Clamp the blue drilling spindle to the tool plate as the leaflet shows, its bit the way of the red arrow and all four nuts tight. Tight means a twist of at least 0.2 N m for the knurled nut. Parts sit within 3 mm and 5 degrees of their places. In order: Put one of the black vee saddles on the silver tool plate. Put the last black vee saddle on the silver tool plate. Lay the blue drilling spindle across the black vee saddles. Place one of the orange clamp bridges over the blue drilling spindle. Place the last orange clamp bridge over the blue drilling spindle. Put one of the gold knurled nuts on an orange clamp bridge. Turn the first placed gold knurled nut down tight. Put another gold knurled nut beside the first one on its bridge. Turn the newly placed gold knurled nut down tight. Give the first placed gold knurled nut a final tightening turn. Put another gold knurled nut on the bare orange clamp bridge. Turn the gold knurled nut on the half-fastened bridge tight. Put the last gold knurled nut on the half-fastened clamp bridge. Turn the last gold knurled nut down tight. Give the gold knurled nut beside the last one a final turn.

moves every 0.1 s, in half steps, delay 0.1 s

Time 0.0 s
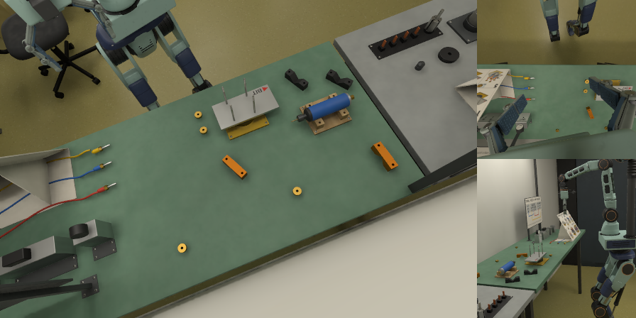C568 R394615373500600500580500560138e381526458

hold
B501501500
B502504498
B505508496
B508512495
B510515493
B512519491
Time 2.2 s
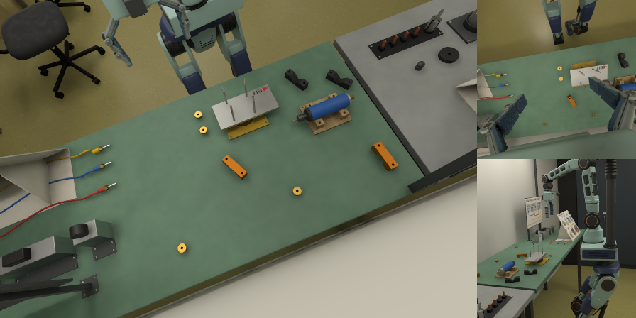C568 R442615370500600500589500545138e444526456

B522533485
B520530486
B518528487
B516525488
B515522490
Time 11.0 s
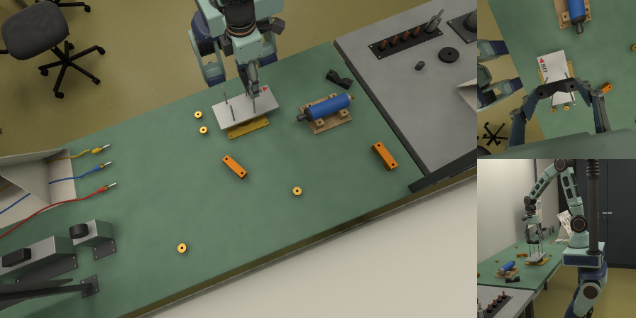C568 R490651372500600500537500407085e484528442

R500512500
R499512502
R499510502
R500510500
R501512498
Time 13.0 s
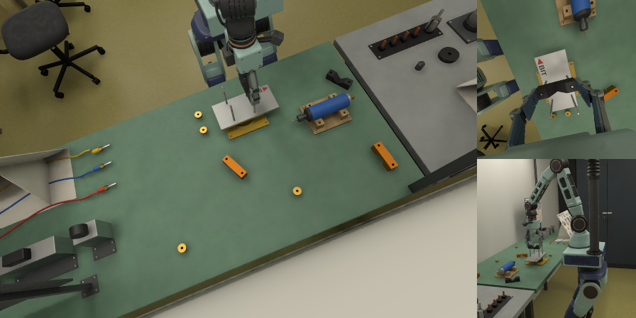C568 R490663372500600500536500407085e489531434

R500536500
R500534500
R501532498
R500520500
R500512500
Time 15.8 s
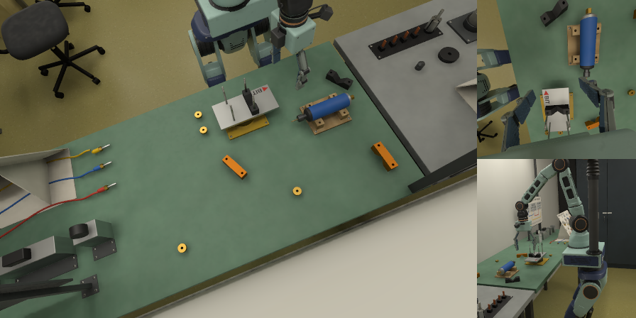C568 R522657382500600500555500417104e491529442

R620530539501474498500
R620530539501474498500
R620532539501476498500
R612538537499476497500
R585554529499482497500
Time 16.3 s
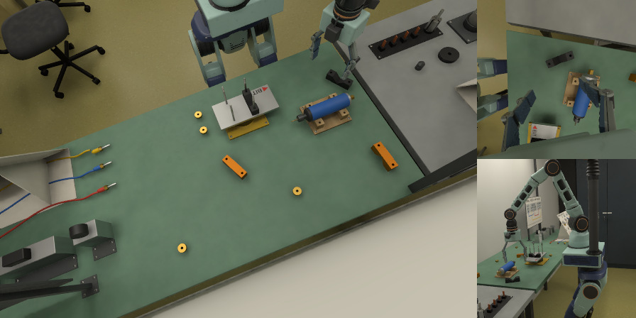C568 R554666393500600500573500432104e507534438

R555566519501488498500
R525556507
R508538501
R500520500
hold
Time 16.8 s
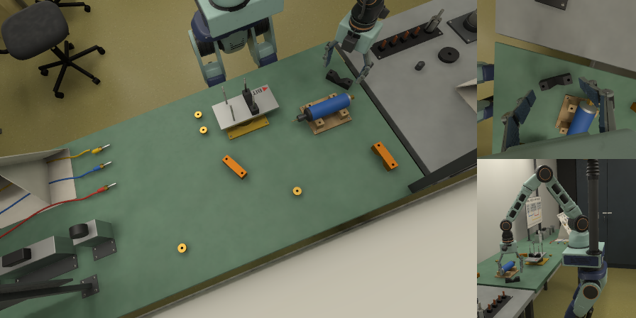C568 R565679397500600500578500437104e521542433

R498500499
hold
hold
hold
R502510501
R503522503
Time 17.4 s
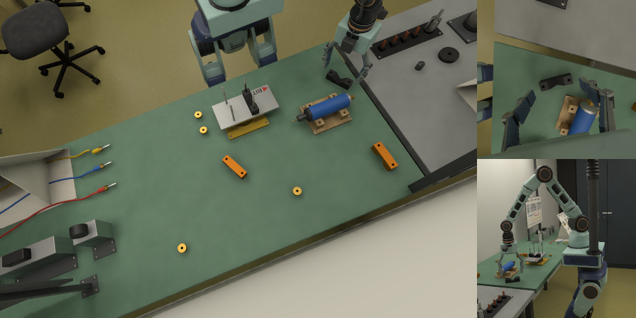C568 R565679396500600500578500437104e521542433

R503532503
R501534503
R500530500
R500522500
hold
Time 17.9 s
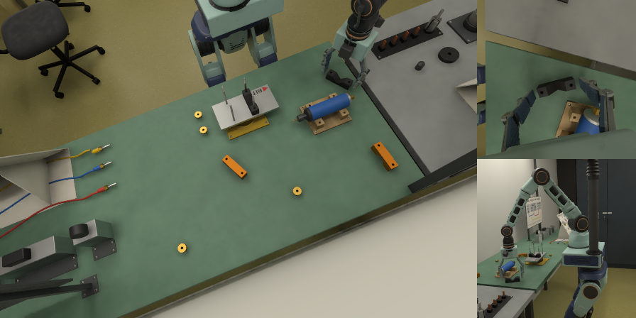C568 R565687397500600500578500437104e525546430

hold
R500500500
hold
R500500500500500500460
R500500500500500500460
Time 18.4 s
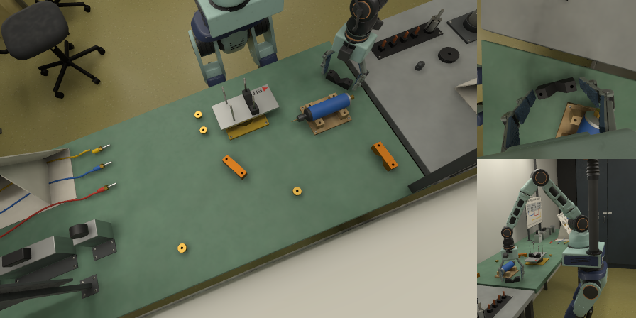C568 R565688397500600500578500437104e526547430

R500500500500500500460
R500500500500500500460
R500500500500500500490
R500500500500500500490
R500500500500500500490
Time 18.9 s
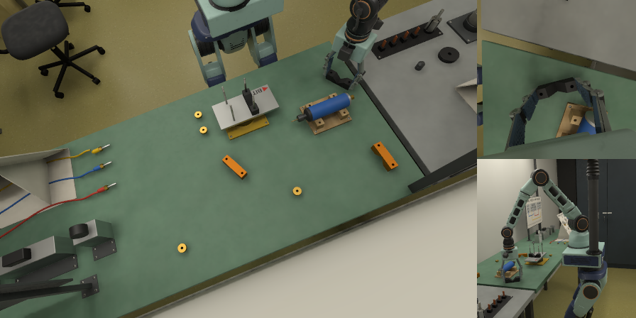C568 R565688397500600500578500437085e526547430

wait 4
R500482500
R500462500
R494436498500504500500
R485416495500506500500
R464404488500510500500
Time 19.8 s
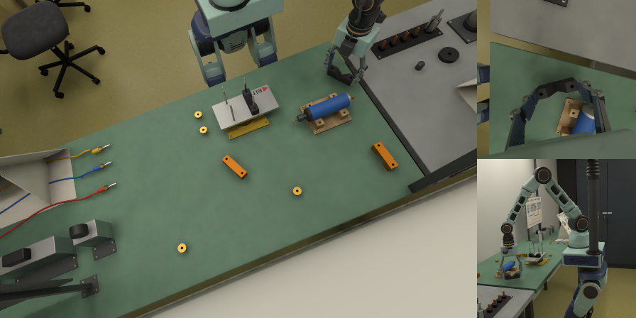C568 R565681397501600500577500436086e521543433

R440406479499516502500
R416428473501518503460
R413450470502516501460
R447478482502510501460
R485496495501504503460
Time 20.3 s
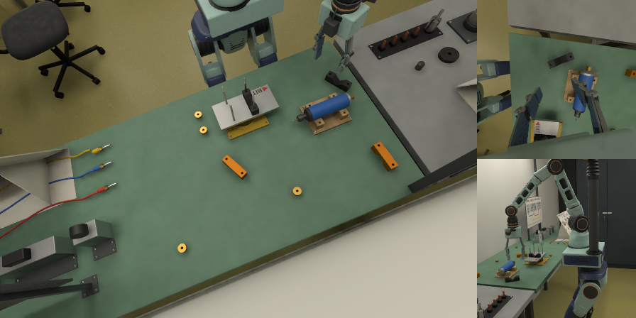C568 R548659391501600500568499427068e502532440

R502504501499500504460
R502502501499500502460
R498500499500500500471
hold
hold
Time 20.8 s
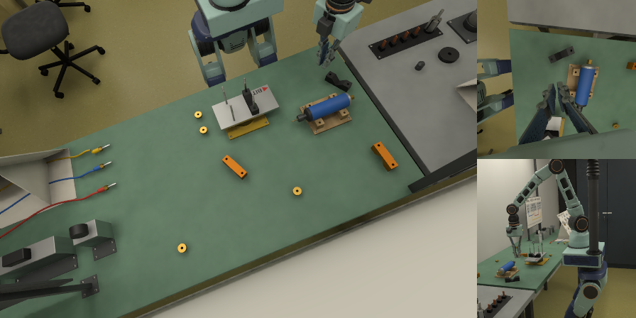C568 R546659391500600500567500426000e501532441

R504484501500500500540
R514474503500498500540
R541488510500494500540
R566516518500490500540
R574552519500488500540
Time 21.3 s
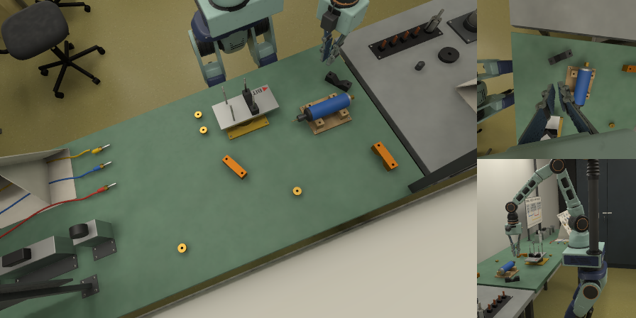C568 R550655391501600500569499427016e502531441

R566580517500486500540
R543590511500488500540
R521582505501490498540
R506560502499494497531
R500540500
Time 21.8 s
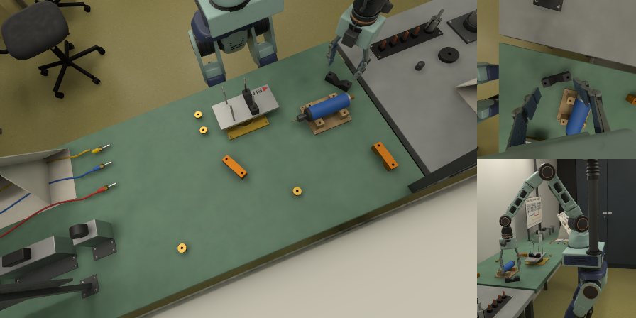C568 R564674395500600500576500435087e518540434

R500520500
hold
hold
hold
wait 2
R498500499
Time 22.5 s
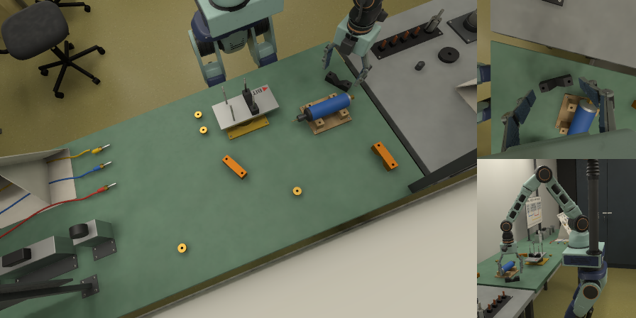C568 R564680395501600500577499436104e521543432

hold
hold
hold
R499510502
R499520502
R500530500
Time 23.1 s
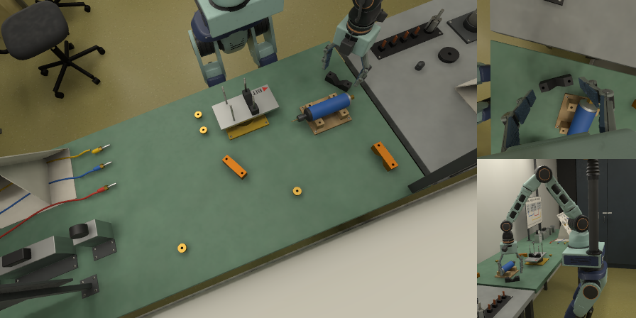C568 R564680395501600499577499436104e521543432

R500534500
R500530500
R502520501
hold
R500502500
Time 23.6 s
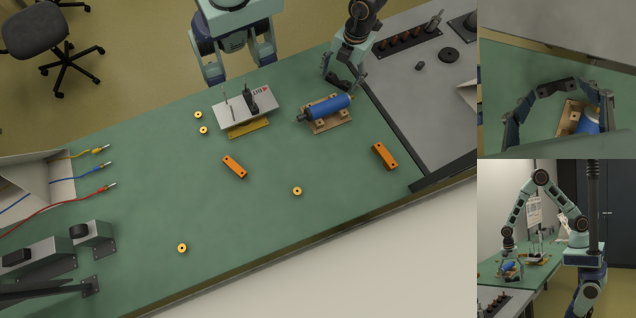C568 R564688395500600500577499436104e525547429

hold
hold
R500500500500500500460
R500500500500500500460
R500500500500500500460
R500500500500500500460
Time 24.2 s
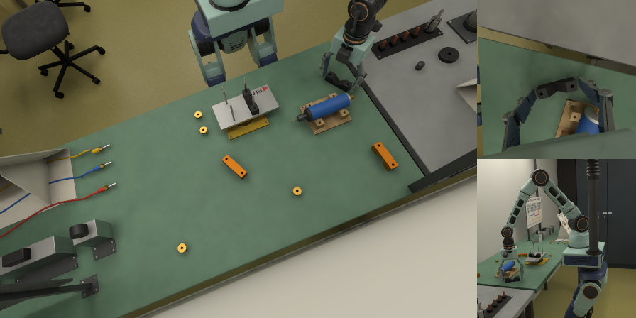C568 R564688395500600500577499436097e525547429

R500500500500500500460
R502500501500500500490
R502500501500500500490
R500500500500500500490
hold
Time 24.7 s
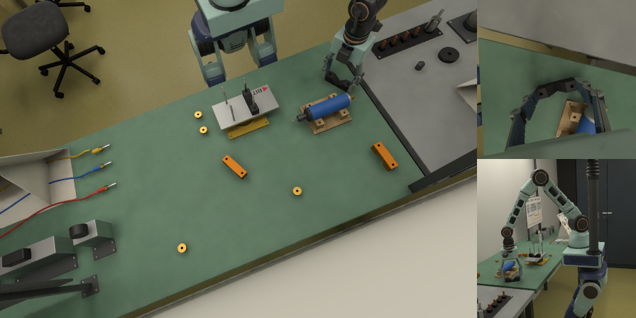C568 R564688395500600500577499436085e525547429

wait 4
R500484500
R500462500
R494436498500504500500
R485418495502506501500
R463406489502510501500
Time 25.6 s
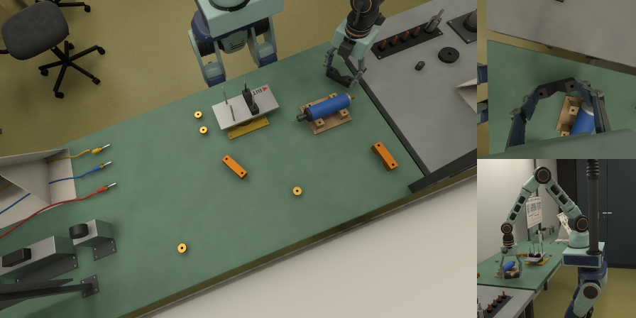C568 R564681395501600499576499435085e521543432

R441406480500514500500
R418424474500518500500
R401444468501518503500
R390464464501518503500
R388476463501518503500
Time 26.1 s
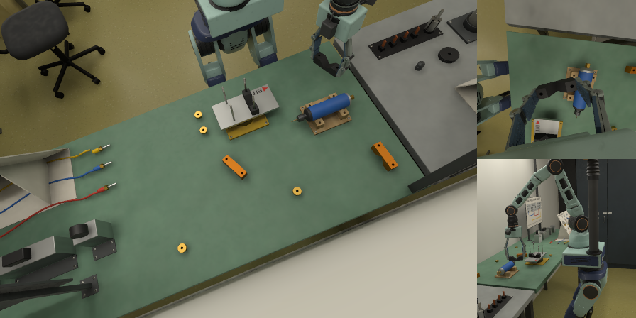C568 R546659389501600500567499425085e502532440

R386480463501518503500
R388480463499518502500
R386480463499518502500
R386480463499518502500
R384480462501518503500
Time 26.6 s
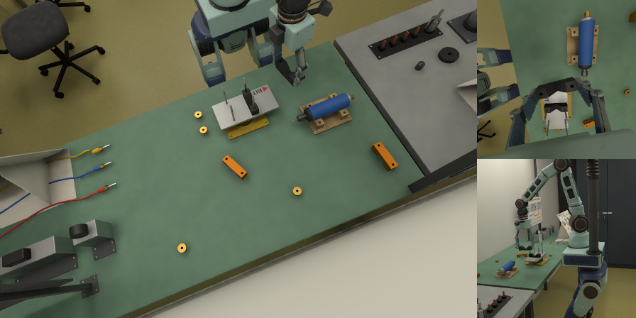C568 R516653380501600500553499415085e488528443

R384478462501518503500
R387478461499516502500
R390482464499514502500
R403492468499510502500
R423504473499506502500
